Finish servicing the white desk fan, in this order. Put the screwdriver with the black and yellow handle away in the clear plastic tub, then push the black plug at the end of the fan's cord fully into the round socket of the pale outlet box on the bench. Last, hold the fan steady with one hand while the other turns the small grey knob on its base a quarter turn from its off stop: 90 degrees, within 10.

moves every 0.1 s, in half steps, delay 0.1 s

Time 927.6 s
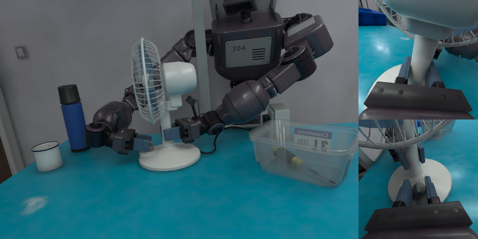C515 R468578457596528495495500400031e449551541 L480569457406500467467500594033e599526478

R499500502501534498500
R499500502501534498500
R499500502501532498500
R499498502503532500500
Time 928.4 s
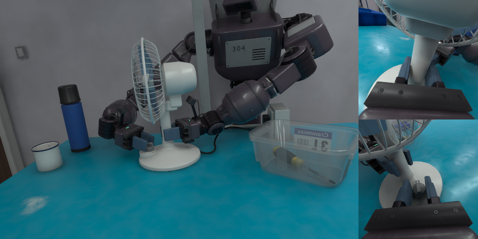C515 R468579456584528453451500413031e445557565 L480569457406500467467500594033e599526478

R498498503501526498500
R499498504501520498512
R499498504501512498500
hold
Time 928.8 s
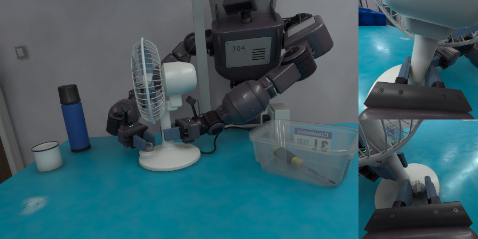C515 R468579456570527434431500427030e445559572 L480569457406500467467500594033e599526478

hold
hold
hold
hold
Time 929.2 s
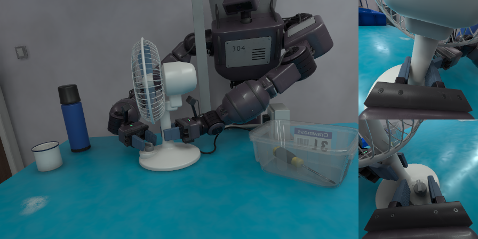C515 R468578457569527433430500429043e445558574 L480569457406500467467500594033e599526478

R501500498500492500500
R501500498499482502500
R500502500500474503500
R502502501502470501500
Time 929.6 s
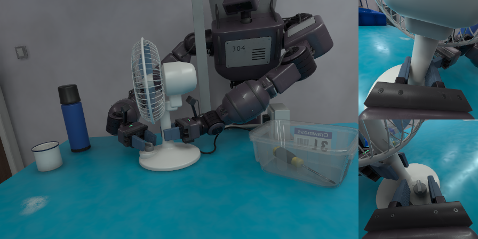C515 R468578456573527437435500424043e445558571 L480569457406500467467500594033e599526478

R502500501500466500500
R502500501500466500500
R500500500500466500500
R500502500500466500500
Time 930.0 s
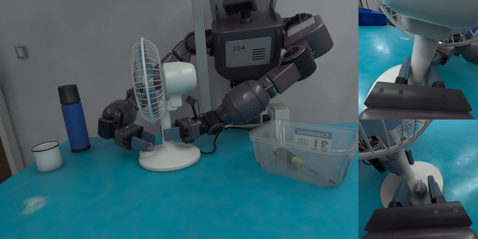C515 R468578457586528456455500411043e445556562 L480569457406500467467500594033e599526478

R502500501500466500500
R502502501499466502500
R500502500499466502500
R500500500500468500500
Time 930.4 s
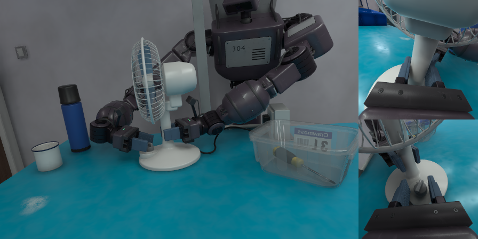C515 R468578457593527477476500403043e446553550 L480569457406500467467500594033e599526478

R502500501500472500500
R503500500500478500500
R501500498
hold
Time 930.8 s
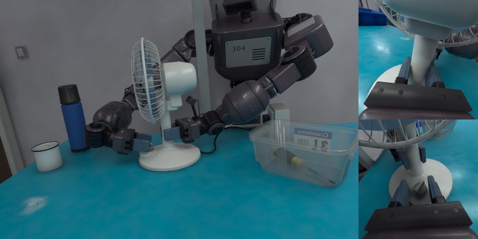C515 R468578457596527500500500400043e449550539 L480569457406500467467500594033e599526478

hold
R500500500500500500460
R500500500500498500460
R500502500500500500460
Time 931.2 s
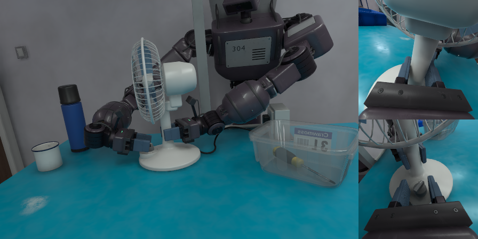C515 R468578457596527501501500400043e449550538 L480569457406500467467500594033e599526478

hold
R500500500500500500467
hold
R499500502502500501500
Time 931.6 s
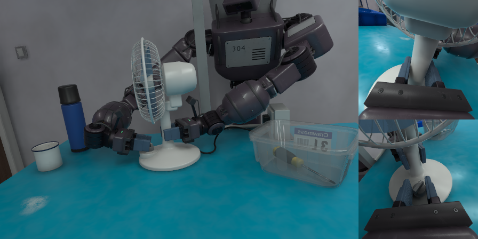C515 R468578457596527501501500400031e449550538 L480569457406500467467500594033e599526478

R499500502502508501500
R499500502502516501500
R499500502500524500500
R499500502501530498500
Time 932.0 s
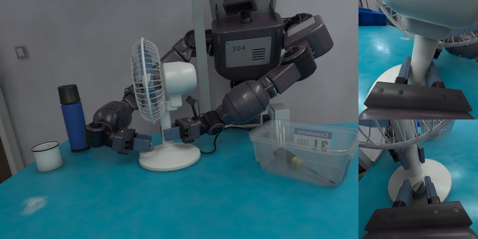C515 R468578457596528495495500400030e448551541 L480569457406500467467500594033e599526478

R499500502501534498500
R499500502502534501500
R499500502502532501500
R499500502501532498500
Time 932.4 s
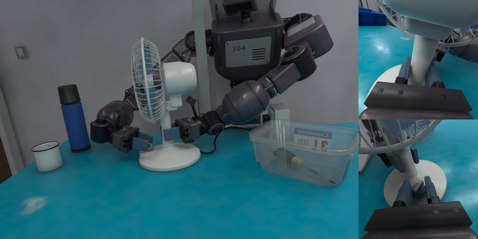C515 R468578457592528472471500404030e446554553 L480569457406500467467500594033e599526478

R499500502501534498500
R499500502503534500500
R499500502503534500500
R499500502501532498500
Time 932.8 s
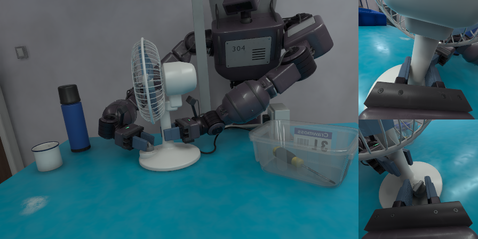C515 R468579456582528450448499415030e445557564 L480569457406500467467500594033e599526478

R498500503501528498500
R498500503501522498500
hold
hold
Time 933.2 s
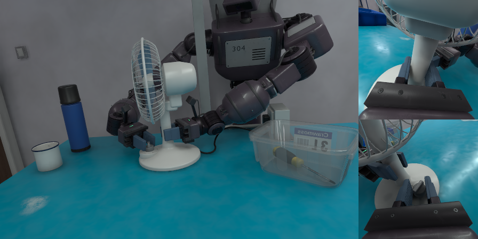C515 R468579456570527434431499428030e445558573 L480569457406500467467500594033e599526478

R499500504503500500500
hold
hold
hold
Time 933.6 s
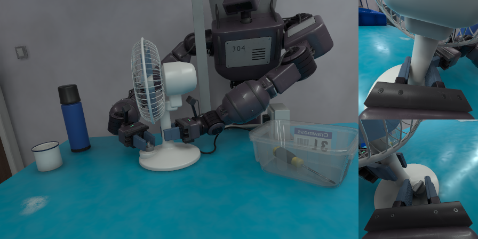C515 R468579456569527433430499428030e445558573 L480569457406500467467500594033e599526478

hold
hold
hold
hold
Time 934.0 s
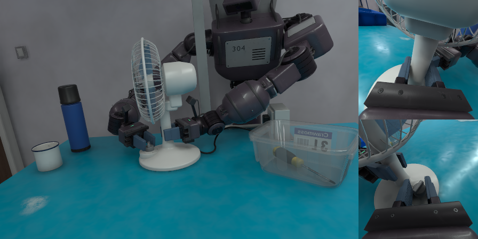C515 R468579456569527433430499429030e445558573 L480569457406500467467500594033e599526478

hold
hold
hold
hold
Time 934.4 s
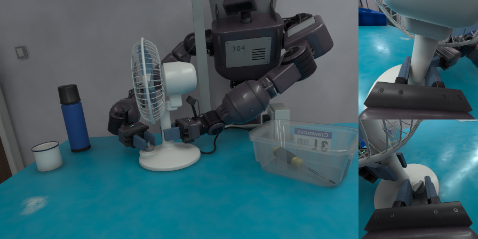C515 R468579456569527433430499429030e445558573 L480569457406500467467500594033e599526478

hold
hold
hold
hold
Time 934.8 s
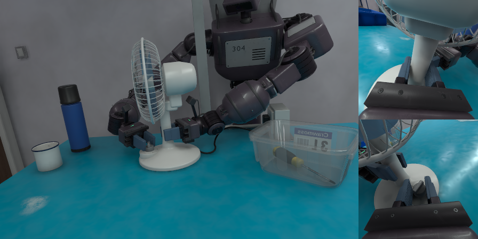C515 R468579456569527433430499429030e445558573 L480569457406500467467500594033e599526478

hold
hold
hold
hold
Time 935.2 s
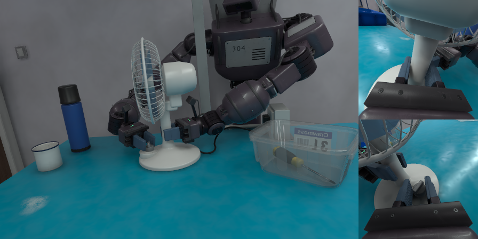C515 R468579456569527433430499429030e445558573 L480569457406500467467500594033e599526478

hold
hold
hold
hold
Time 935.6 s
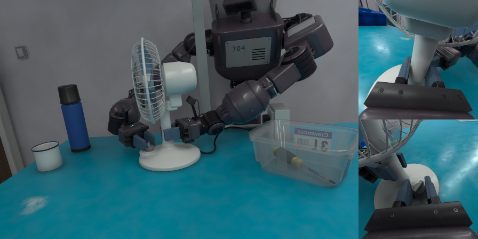C515 R468579456569527433430499429030e445558573 L480569457406500467467500594033e599526478

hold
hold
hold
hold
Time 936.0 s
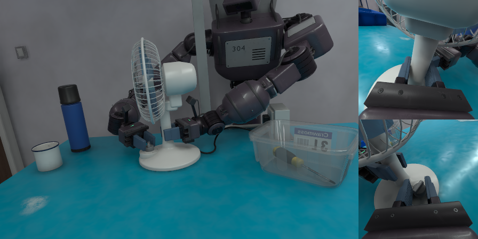C515 R468579456569527433430499429030e445558573 L480569457406500467467500594033e599526478

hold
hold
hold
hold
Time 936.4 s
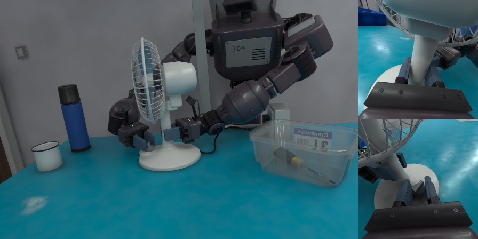C515 R468579456569527433430499429030e445558573 L480569457406500467467500594033e599526478

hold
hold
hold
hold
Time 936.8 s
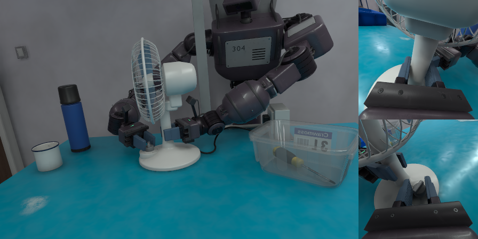C515 R468579456569527433430499429030e445558573 L480569457406500467467500594033e599526478

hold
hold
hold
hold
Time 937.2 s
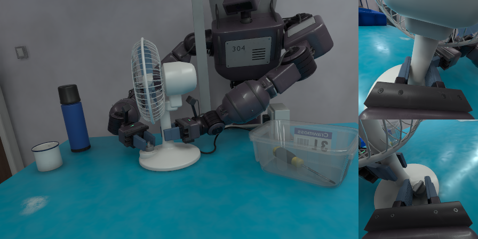C515 R468579456569527433430499429030e445558573 L480569457406500467467500594033e599526478

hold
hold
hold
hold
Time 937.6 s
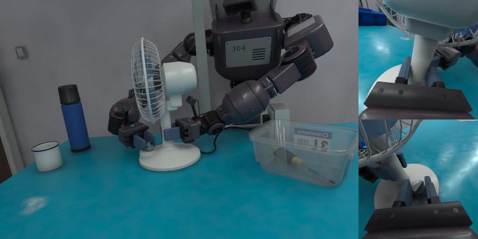C515 R468579456569527433430499429030e445558573 L480569457406500467467500594033e599526478

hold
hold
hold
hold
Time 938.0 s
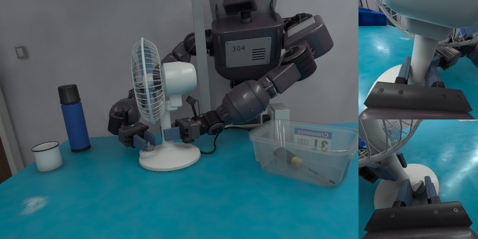C515 R468579456569527433430499429030e445558573 L480569457406500467467500594033e599526478

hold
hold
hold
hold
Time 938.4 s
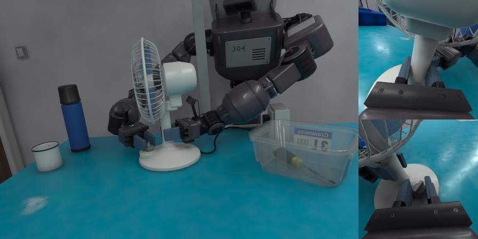C515 R468579456569527433430499429030e445558573 L480569457406500467467500594033e599526478

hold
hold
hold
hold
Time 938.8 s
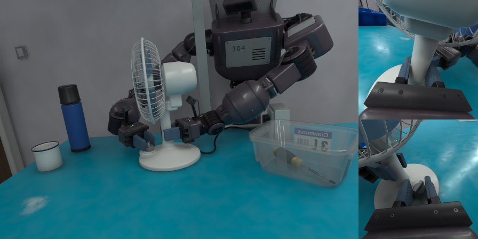C515 R468579456569527433430499429030e445558573 L480569457406500467467500594033e599526478

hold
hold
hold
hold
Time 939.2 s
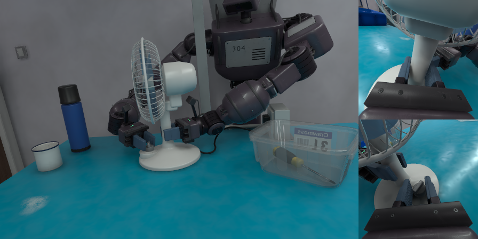C515 R468579456569527433430499429030e445558573 L480569457406500467467500594033e599526478

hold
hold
R499500504501500498516 L503500492500498500525
hold
hold
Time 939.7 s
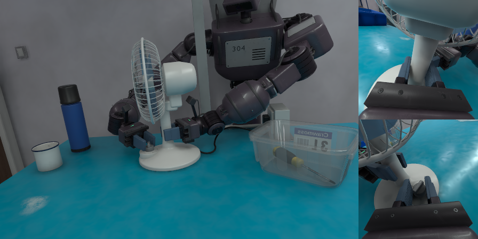C515 R468579456569527432430499429030e445558573 L480569457406500467467500594033e599526478

hold
R499498502 L499500502
hold
R491498506 L509500504
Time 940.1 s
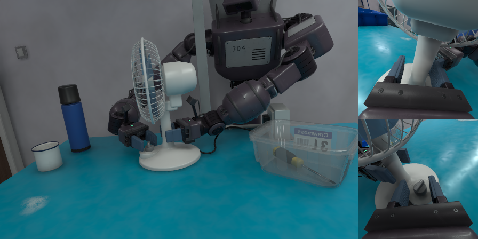C515 R468578457569527433430500429046e444558574 L480569456406500466466500594058e599526478

R478496521 L526496511501498498500
R461486538503500500500 L547492521502498494500
R447474551505500496500 L562488530503498490500
R445468549 L571486535508494486500e552446468
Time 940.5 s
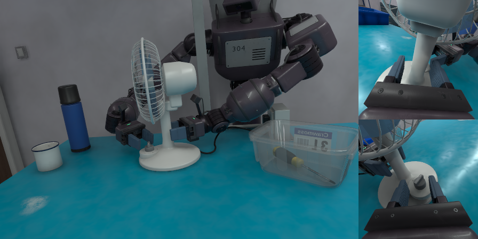C515 R464578460569527433430501429046e443556578 L484569458406501465465499594058e604524475

R456474542 L570486543512490484500e544440472
R470482525 L561490538514488488500e533454482
R487492511 L548498529511486495500
L530502516507490500500
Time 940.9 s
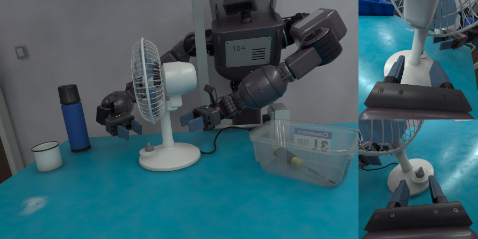C515 R453571470569528433430503429046e440551585 L500566467410514460459497591058e614513469

L514502508
L503498500502498501500
hold
hold
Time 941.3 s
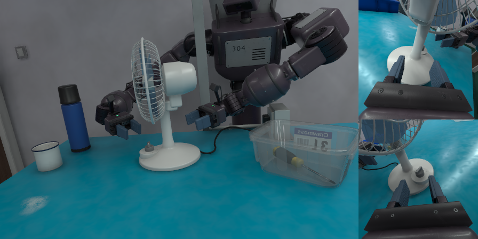C515 R453571470569527433430503429046e440551585 L504566469412516456454494589058e617513468

hold
hold
hold
hold
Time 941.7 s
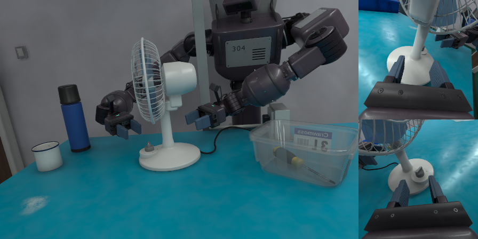C515 R453571470569527433430503429046e440551585 L504566469412516456454493589058e617513468

hold
hold
hold
hold
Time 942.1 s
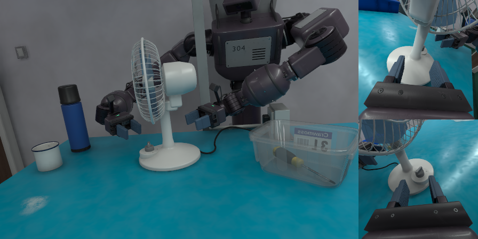C515 R453571470569527433430503429046e440551585 L504566469412516456454493589058e617513468

done
